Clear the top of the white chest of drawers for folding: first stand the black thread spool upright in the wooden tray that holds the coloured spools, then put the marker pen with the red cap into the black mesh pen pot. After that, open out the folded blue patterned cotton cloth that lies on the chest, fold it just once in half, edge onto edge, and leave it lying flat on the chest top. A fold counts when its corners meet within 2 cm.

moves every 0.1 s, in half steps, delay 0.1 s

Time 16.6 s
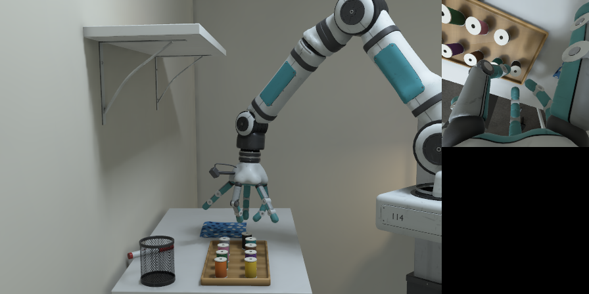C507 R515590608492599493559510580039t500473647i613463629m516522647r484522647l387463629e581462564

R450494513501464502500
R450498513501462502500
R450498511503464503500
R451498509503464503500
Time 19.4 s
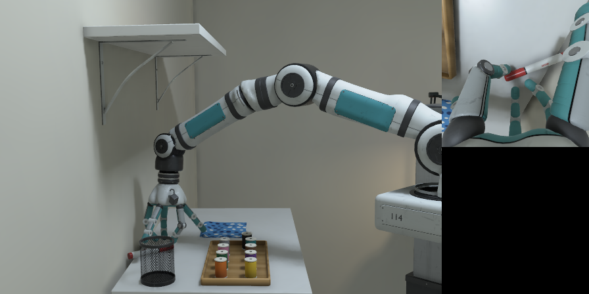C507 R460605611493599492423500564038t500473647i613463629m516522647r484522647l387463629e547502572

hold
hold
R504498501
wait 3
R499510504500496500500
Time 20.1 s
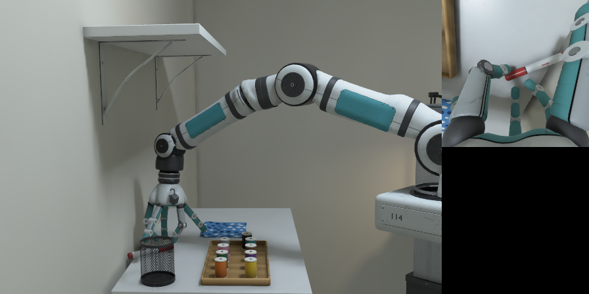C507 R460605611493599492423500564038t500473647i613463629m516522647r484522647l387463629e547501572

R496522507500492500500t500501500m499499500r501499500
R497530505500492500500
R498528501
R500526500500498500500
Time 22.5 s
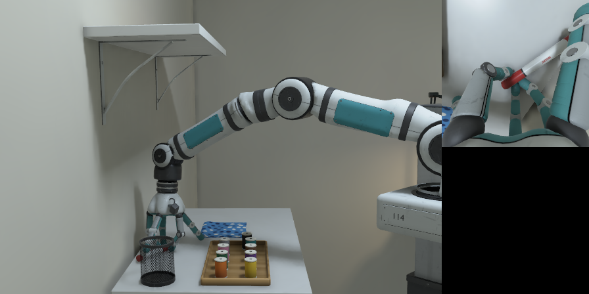C507 R459612612495599491420501560017t500479646i611464631m508512646r492512645l389464631e545510574

Ri495502504l506502505
Ri494502505l506502505
Ri494502505l506502505
R500528498i494502504l506502504
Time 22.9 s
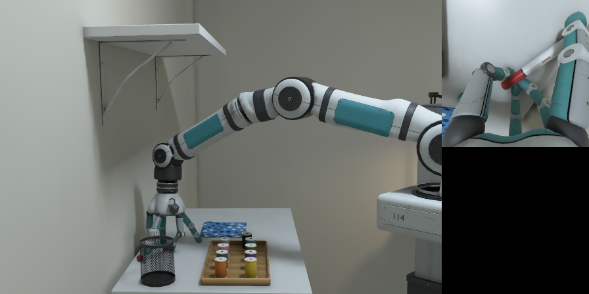C507 R459612612494599491420501560017t500479646i604466637m508511646r492512645l396466637e545510574

R500512498i498500501l504501502
R502490499
R507468496504498499500i498500501l504501502
R516448493510496494500l504501502
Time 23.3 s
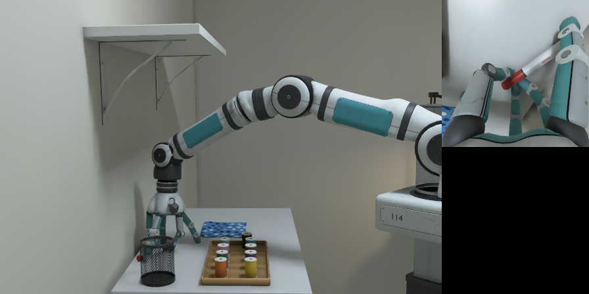C507 R459611612495599491420501560017t500480646i600467639m508512646r491513645l400467639e545508574

R528456486517494488500t500502499m499497498l502501501
R539474482523492481500t500502500i500501500l499500500
R541484483526490477500i501500499r500499499l497499499
R540482487528488478500t500503499i502500499
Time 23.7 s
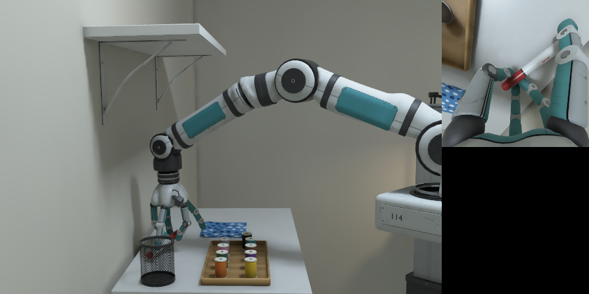C507 R466603610506600505417502556016t500481646i598468640m508512646r492512645l402468640e547499569

R538480488529486480500t500504498i501500499r501499499
R535476490531486483500i499500500m498496499l501501500
R531472489531486483500
R529470490530484484500t500503499r500499500
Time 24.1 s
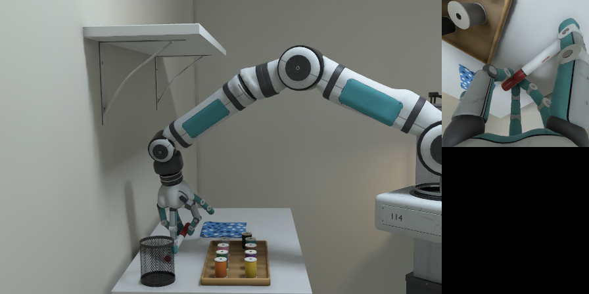C507 R474599609517594528412502548016t500482646i599468640m508512646r492513645l401468640e547492561

R525468491530482486500m498496498
R521466490531482489500i501500500
R517464490531482491500i502499499m499497498l499499500
R513464489530480493500i502499499l498499499
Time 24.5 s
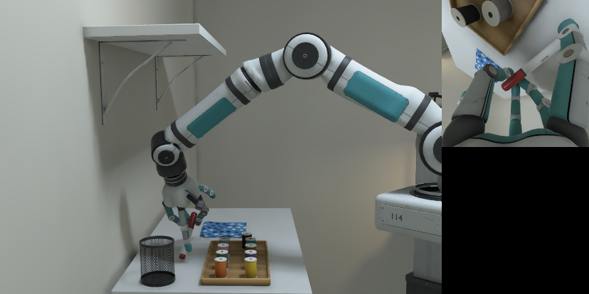C507 R478592607520584551407500536016t500481646i599468640m507512647r492513645l401468639e549486554

R507464487528478492500i502499499
R504462484528478494500
R500460484530476497500
R499462479527474498500
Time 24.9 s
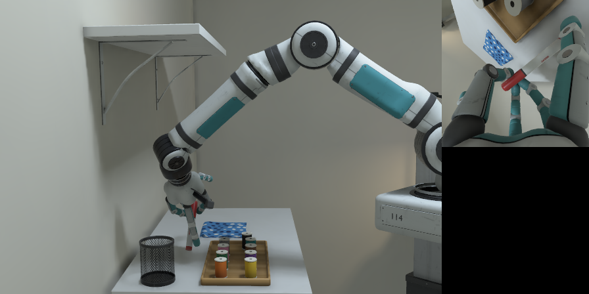C507 R479584605513570570402498520016t500481646i601467638m507512647r492513645l399467639e551481547

R496464474527474500500
R492464472525474500500
R489466469524472502500
R487468466524470503500
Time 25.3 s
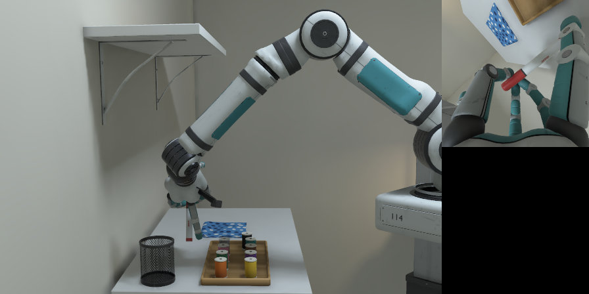C507 R476576600498555584400497500016t500481646i601467638m507512647r492513645l399467639e555476541

R487470460522470503500
R486472456520470503500
R487474452518468504500
R486476447518468504500
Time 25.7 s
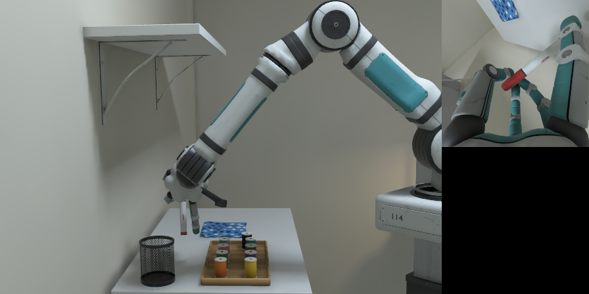C507 R472569591477541588403496477016t500481646i601467638m507512646r492513645l399467639e558472535

R486480443515466506500
R487484440513466505500
R490486436513466505500
R491490432513464505500
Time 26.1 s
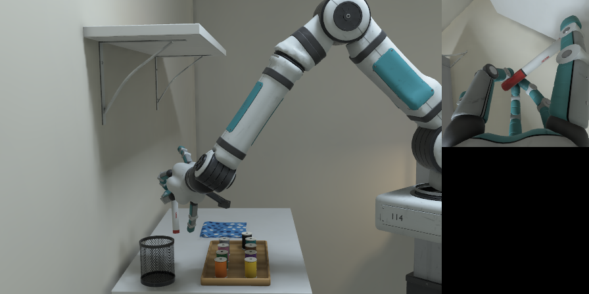C507 R468565578454530584412497453016t500481646i601467638m507512646r492513645l399467639e562468531

R494492431511464505500
R496496427509464504500
R500500428507466504500
R503502433506470501500
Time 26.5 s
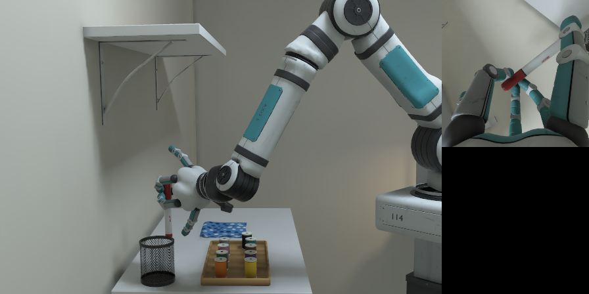C507 R466564563433522571427499431016t500482646i601467638m508512646r492513645l399467639e565466527

R504502448504476501500
R504500466502484500500
R504500484500492500500
R503500497500496500500
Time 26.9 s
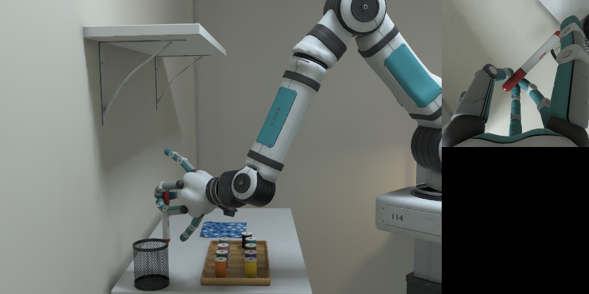C507 R466565552423520560439500421016t500482646i601467638m508511646r492513645l399467639e567465524

Rm498498499
hold
hold
hold
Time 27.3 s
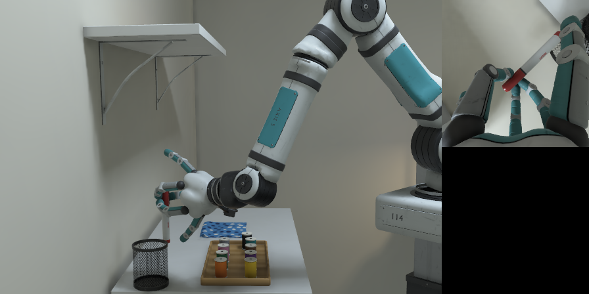C507 R466565552422520559439500420016t500482646i601467638m507512647r492513645l399467639e567465524

R501498502
R501498504
hold
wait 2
R506484501
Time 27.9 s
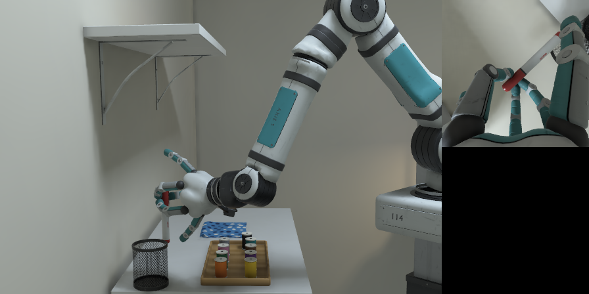C507 R466565552422520559439500420016t500482646i601467638m507512647r492513645l399467639e567465524

R505470503
R503466505496500499500
R497476505493502494500
R491484504490502491500
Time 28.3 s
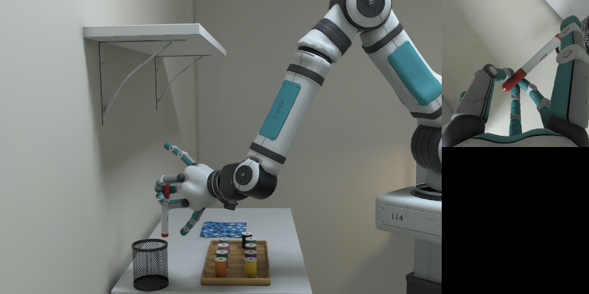C507 R467560553422521559439500420016t500482646i601467638m507512647r492513645l399467639e571462525

R487492503488502491500
R486496505486502489500
R487498503486502489500
R485496503486500489500
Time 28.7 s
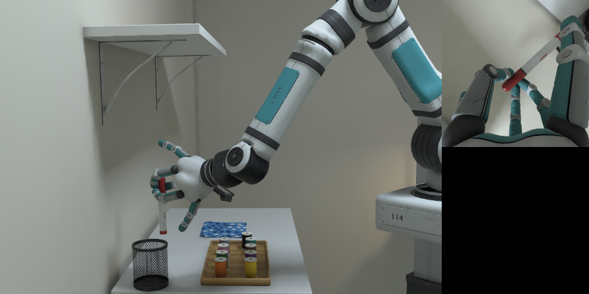C507 R464559553425531558438498422016t500482646i601467638m507512647r492513645l399467639e574460527

R485498503486500489500
R487496503488502489500
R487496503488502489500
R485496503486502489500
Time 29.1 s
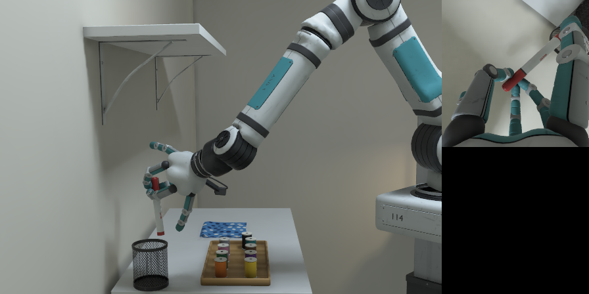C507 R461559553428542556437495422016t500482646i601467638m507512647r492513645l399467639e575459528

R485498503486500491500
R489498504488500491500
R491496504492500492500
R496496501495500497500
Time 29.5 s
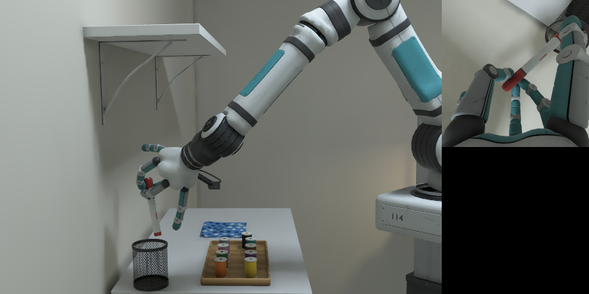C507 R457559554433553551436493423016t500482646i601467638m507512647r492513645l399467639e576459529

hold
hold
hold
R503514503
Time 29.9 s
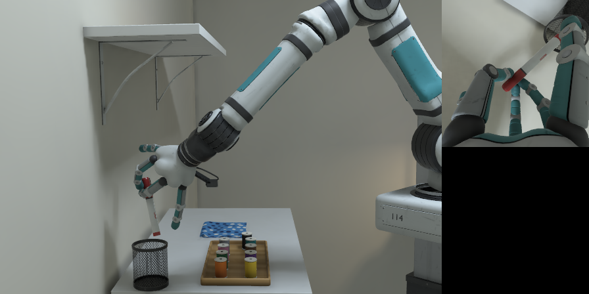C507 R456559554434556550436492424016t500482646i601467638m507512647r492513645l399467639e576459530

R503530503
R502540500m500498499r501499499
R502542500
R502542500
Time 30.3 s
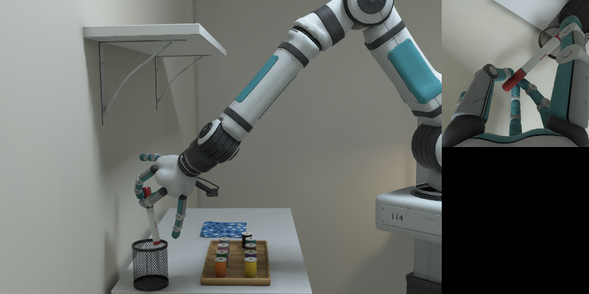C507 R456566554434556550436492424016t500482646i601467638m507512647r492513645l399467639e573460529

R502542500
R502542500
R502542500
R502542500
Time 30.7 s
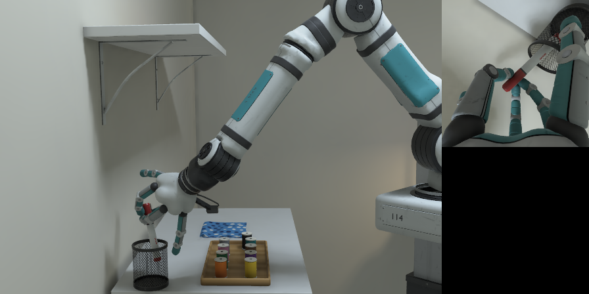C507 R456575554434556550436492424016t500482646i601467638m507512647r492513645l399467639e567464529

R504540501
R504536501
R504532501
R502518500
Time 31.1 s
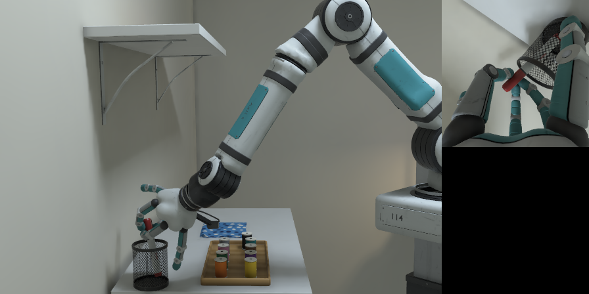C507 R456584554434555550436492424016t500482646i601467638m507512647r492513645l399467639e561469528

hold
R502498500
hold
Rt500502499r500499500
Rt500501500m500499500
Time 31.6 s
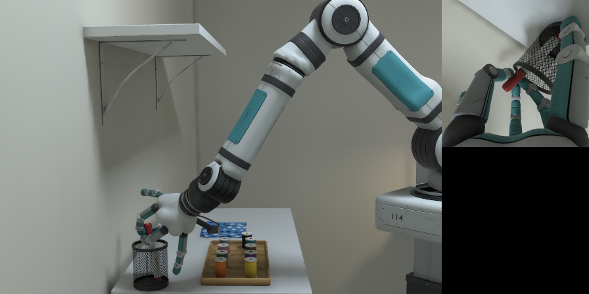C507 R456586554434556550436492424016t500482646i601467638m507512647r492513645l399467639e560470528

Rt500499500m500501500r500501500
Rm501501500r500501500
Rt500499500r499501500
Rt500499500m501501500r499501500
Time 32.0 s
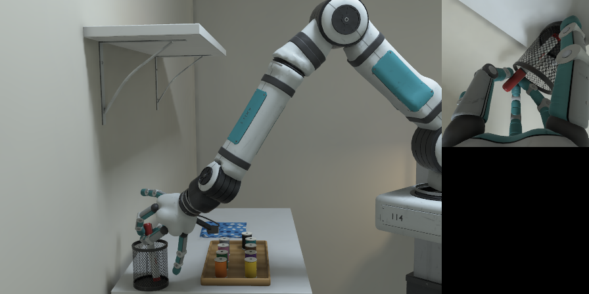C507 R456586554434556550436492424018t500481647i601467638m508513647r492514645l399467639e560470528

Rt500497500m502503500r498503500
Ri503499498m503504500r498502500l497499498
Rt500499500i507498495m504504500r497502501l493498495
Ri509497493r497502501l491497493
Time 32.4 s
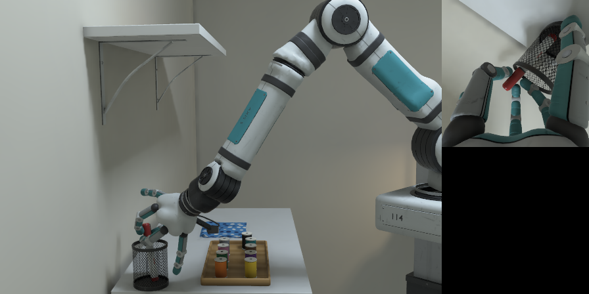C507 R456586554434556550436492424024t500478647i603466638m510516647r490516645l398467638e560470528

Ri508498494l492497493
Ri505499495l494498495
Ri503499497
Ri503499497
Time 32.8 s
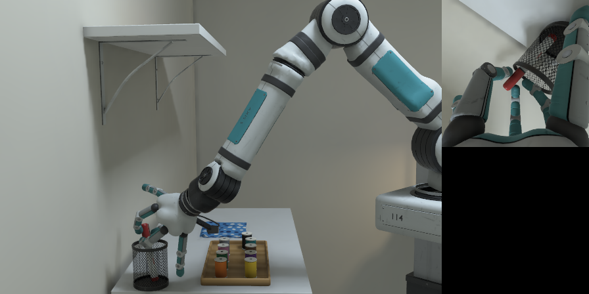C507 R456586554434556550436492424027t500478647i610465632m512518647r488518646l388464630e560470528

hold
R504494501
R506480501i504499496
R508462500l500500499
R513450499
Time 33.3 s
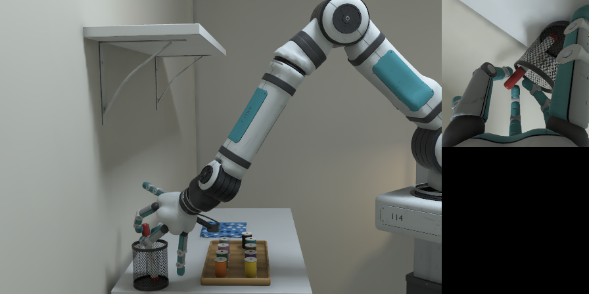C507 R456584554434556550436492424027t500478647i611464631m512518647r488518646l388463630e561469528

R515444495l499500499
R524438495
R532432493
R542422489
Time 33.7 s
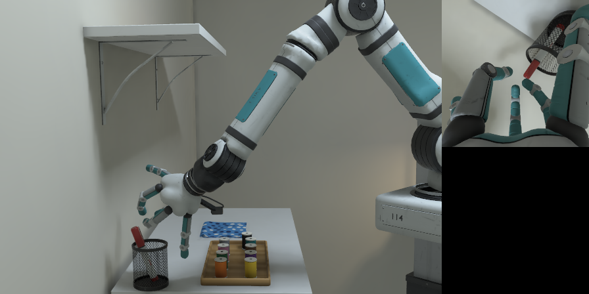C507 R460573553433556550436492423027t500478647i611464631m512518647r488518646l387463629e569463529

R547414484
R546416480
R540426478
R527444482
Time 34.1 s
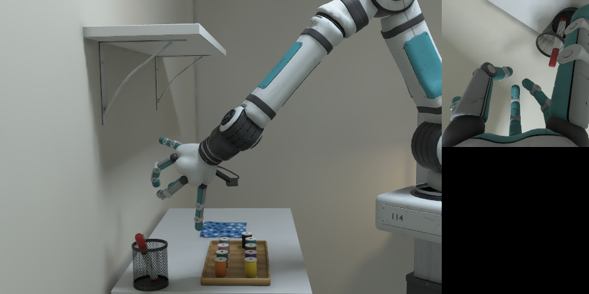C507 R467558550433555550436492423027t500478647i611464631m512518647r488518646l387463629e586454529

R517460488
R510480494
hold
hold
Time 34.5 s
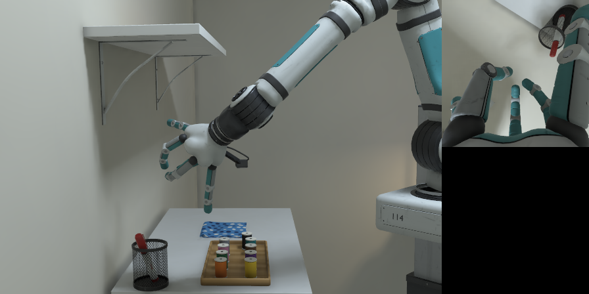C507 R473547546433556550436492423027t500478647i611464631m512518647r488518646l387463629e594451529

R500498502
Rt500499500i503499497m501500500r499500500
Rt500490503i499500500m506508503r494508503l504501503
Rt500468507i490503508m519526507r481526507l512504510
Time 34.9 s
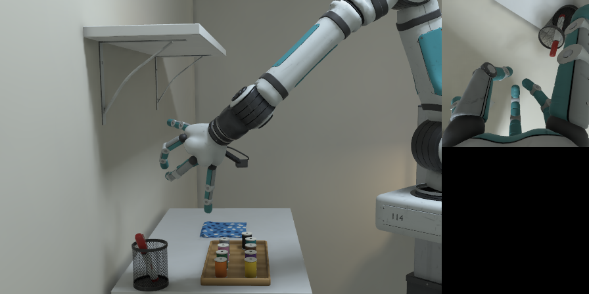C507 R473547546434556550436492424028t500478647i611464631m513518647r487518646l387463629e594451529

Rt500449504i481506513m532544504r468544504l521507515
Rt500446498i479507512m534547497r466547497l523508514
Rt500460493i485505507m525534493r475534493l518506510
Rt500478494
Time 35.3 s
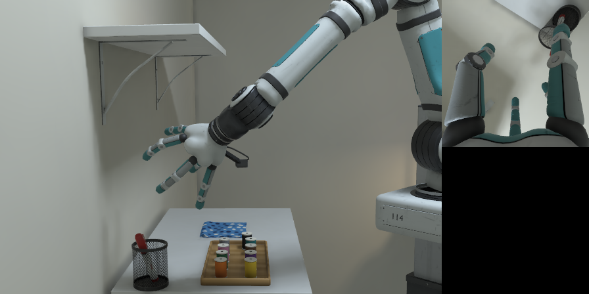C507 R473547547434556550436492424135t500424651i590471646m544561652r456561651l408470644e594451529

hold
Rr498503499
Rr501500500l501500500
R499500512501504496500t500513500i496501500m498497500r503496500l504501500
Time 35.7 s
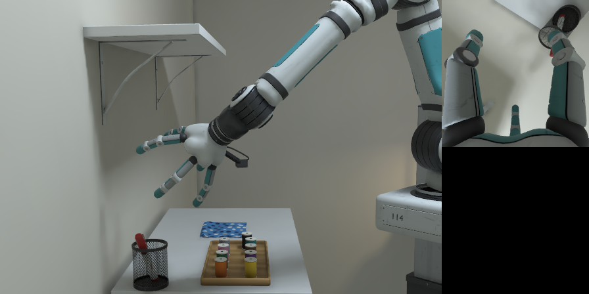C507 R473547546434556550436492424158t500410647i585472647m552572647r447573646l414472647e594451529

R497504532504506493500i493502500m496494500r505493500l507502500
R493508558505510489500t500512500i491503500m494492500r506492500l509503500
R491514582506514483500t500507500i490503500m494491500r506492500l510503500
R490518596507518479500t500505500i490503500m494491500r506491500l511503500
